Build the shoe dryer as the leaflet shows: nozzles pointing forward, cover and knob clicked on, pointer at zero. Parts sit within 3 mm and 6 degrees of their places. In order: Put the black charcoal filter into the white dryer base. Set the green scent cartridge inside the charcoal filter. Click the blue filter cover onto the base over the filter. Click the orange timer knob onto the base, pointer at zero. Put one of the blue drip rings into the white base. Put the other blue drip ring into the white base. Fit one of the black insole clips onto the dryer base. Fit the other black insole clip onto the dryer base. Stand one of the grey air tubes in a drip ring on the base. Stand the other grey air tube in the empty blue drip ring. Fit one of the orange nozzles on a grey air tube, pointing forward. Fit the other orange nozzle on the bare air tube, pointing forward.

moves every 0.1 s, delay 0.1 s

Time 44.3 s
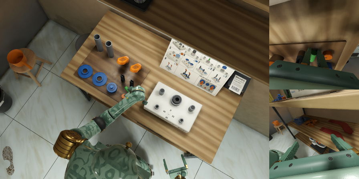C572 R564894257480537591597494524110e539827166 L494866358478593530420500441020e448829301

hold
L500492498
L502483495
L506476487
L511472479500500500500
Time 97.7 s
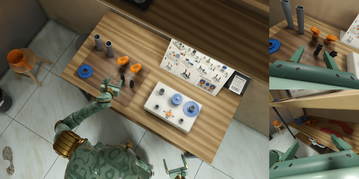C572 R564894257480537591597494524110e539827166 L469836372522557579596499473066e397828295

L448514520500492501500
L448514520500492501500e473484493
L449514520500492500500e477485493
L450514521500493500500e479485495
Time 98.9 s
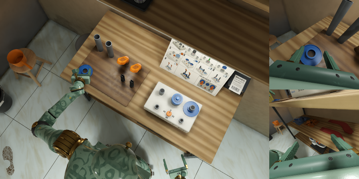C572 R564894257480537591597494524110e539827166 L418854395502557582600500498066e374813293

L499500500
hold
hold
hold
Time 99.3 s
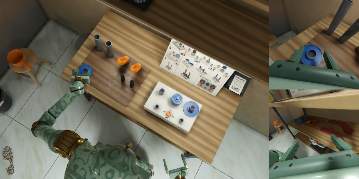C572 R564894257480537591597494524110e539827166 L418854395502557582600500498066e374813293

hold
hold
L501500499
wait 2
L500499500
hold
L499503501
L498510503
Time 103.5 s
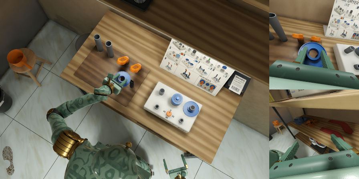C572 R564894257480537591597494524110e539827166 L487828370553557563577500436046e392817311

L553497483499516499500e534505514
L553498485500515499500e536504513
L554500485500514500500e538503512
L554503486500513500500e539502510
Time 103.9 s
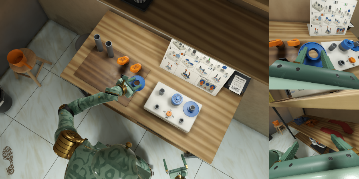C572 R564894257480537591597494524110e539827166 L509826363566557549560500420046e407819317

L554505488500512499500e540501508
L551507489500511499500e539500506
L547508490500509500500e537499503
L540510492500507500500e532499501
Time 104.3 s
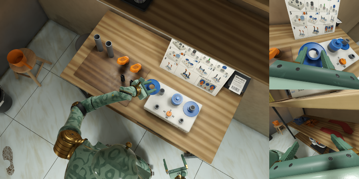C572 R564894257480537591597494524110e539827166 L535829357574557535543500410046e428819321

L528510495500505499500
L517510497
L508506499
L503504500500501500500
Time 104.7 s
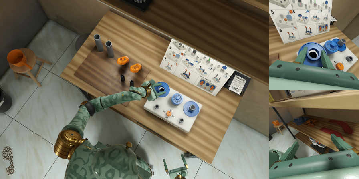C572 R564894257480537591597494524110e539827166 L545833354577557531537500407046e434819321

hold
hold
hold
hold
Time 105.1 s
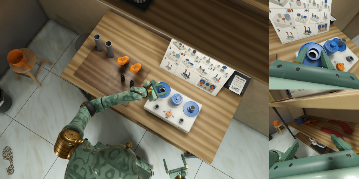C572 R564894257480537591597494524110e539827166 L546834354577557530536500407046e435819321

hold
L500502500
L500504500
L500505500
L500505500
L500505500
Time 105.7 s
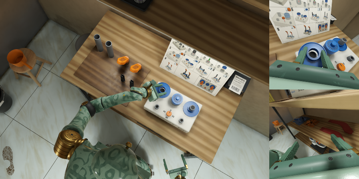C572 R564894257480537591597494524110e539827166 L546835355577557530537500407046e435819321

L500505500
L500505500
L500505500
L500505500
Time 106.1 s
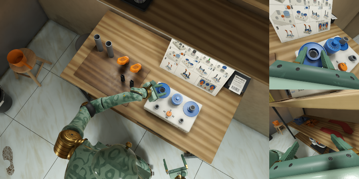C572 R564894257480537591597494524110e539827166 L546838355577557530537500407046e435820320

L499505499
L499505499
L500505500
L500505500
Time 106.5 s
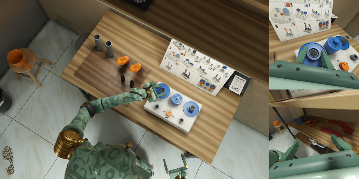C572 R564894257480537591597494524110e539827166 L546840355577557530536500407046e434820319

L500505500
L499505500
L499505499
L500505500
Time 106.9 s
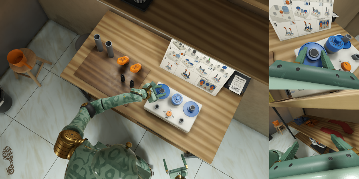C572 R564894257480537591597494524110e539827166 L546842355577557530536500407046e434821319

L500505500
L500505500
L499505499
L499505499
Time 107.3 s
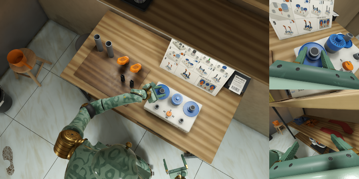C572 R564894257480537591597494524110e539827166 L546845355577557530536500407046e434821319

L500505500
L500505500
L500505500
L499505500e499498503
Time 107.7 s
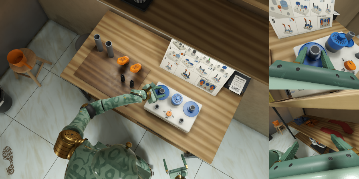C572 R564894257480537591597494524110e539827166 L546847355577557530537500407046e434822318

L499505499e498496505
L500505500
L500505500
L499503500
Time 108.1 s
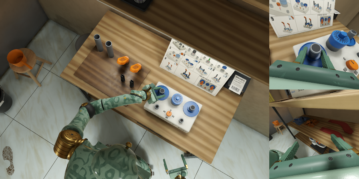C572 R564894257480537591597494524110e539827166 L546850355577557530537500407046e433821319

hold
L500500500500500500500
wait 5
L499500500499500501517
hold
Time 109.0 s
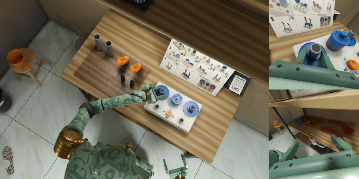C572 R564894257480537591597494524110e539827166 L546850355577556530536500407046e433821319

hold
hold
hold
hold
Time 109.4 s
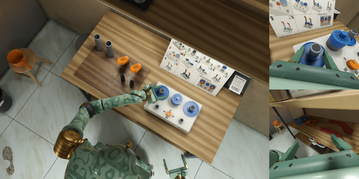C572 R564894257480537591597494524110e539827166 L546850355577557530536500407063e433821319

L500499499500499500500
L496491498
L491482498500499500500
L478478499500495500500
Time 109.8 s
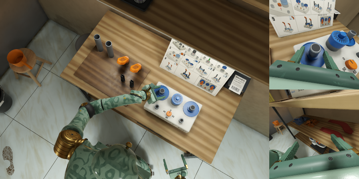C572 R564894257480537591597494524110e539827166 L545847354576557530537500407063e433821319

L465479500500490500495
L455483502500486500500e469509487
L451488503500484500496e470511482
L450493503500482501500e472511479
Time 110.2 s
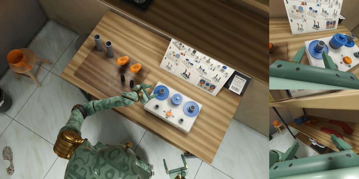C572 R564894257480537591597494524110e539827166 L529839355571557542551499414054e422822317

L450495502500481501496e474510478
L450500505500481501500e475509477
L451507509501482501500
L456513514501483500500
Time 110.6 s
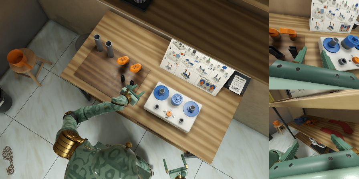C572 R564894257480537591597494524110e539827166 L505839358555558561574500433050e408827306

L463517518500486500500
L476516518500490501500
L488513515500494501500
L496509508500497500500
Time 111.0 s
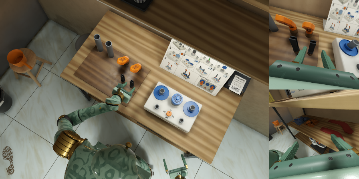C572 R564894257480537591597494524110e539827166 L494846365544558568584500445050e403827303

L499504504
hold
L500500500
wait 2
L503505505
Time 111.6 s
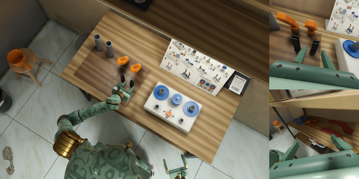C572 R564894257480537591597494524110e539827166 L494847366544558569584500446050e403827303

L506510510501501499500
L508512512
L507512512
L506510510
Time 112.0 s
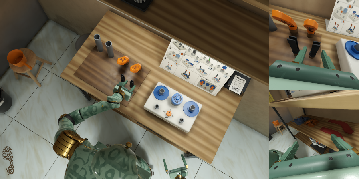C572 R564894257480537591597494524110e539827166 L496850369545557569584500445050e405827304

L505508508
L503505505
L501502502500500500460
L501500501500500500460
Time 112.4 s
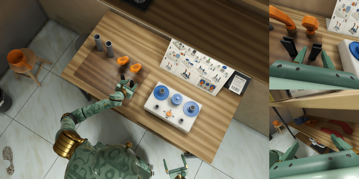C572 R564894257480537591597494524110e539827166 L499854373545557569584500445050e407827306

L501500500500500500461
L500500500
hold
hold
hold
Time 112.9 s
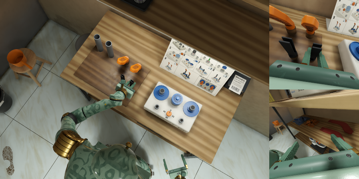C572 R564894257480537591597494524110e539827166 L499854373545557569584500445021e408827306

hold
hold
hold
L499500500
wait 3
Le498497504
Le493489515
Le490481525
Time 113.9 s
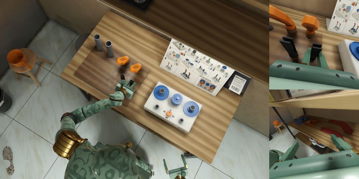C572 R564894257480537591597494524110e539827166 L499854373545557569584500445021e407826307

Le490477528
Le493476527
Le495475525
Le497476524
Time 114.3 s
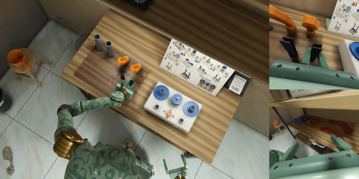C572 R564894257480537591597494524110e539827166 L499854373545557569584500445021e403817318

Le499476523
L499501500e501476521
L499496500e500482514
L499488500
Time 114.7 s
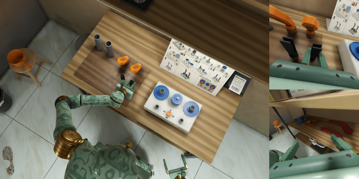C572 R564894257480537591597494524110e539827166 L499854373545557569584500445021e403807327

L502480499
L505475496
L514473490
L525473482
